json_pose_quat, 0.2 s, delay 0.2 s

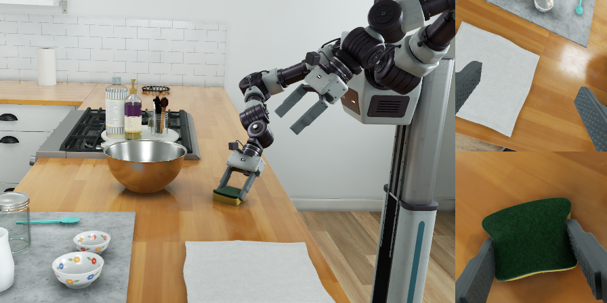R 482 43 928, 46 53 -71, 76 -65 0, 70. L 404 414 1250, 68 0 -73, 12 -99 11, 104. Camera 681 1613 1510, -11 -96 -27, -99 10 5
{"right": {"position": [0.482, 0.043, 0.928], "rotation": [0.157, -0.842, -0.386, -0.343], "gripper": 0.070}, "left": {"position": [0.404, 0.414, 1.250], "rotation": [0.031, 0.928, 0.078, 0.364], "gripper": 0.104}}

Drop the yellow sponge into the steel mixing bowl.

{"right": {"position": [0.497, 0.068, 0.927], "gripper": 0.069}, "left": {"rotation": [0.031, 0.927, 0.078, 0.365]}}
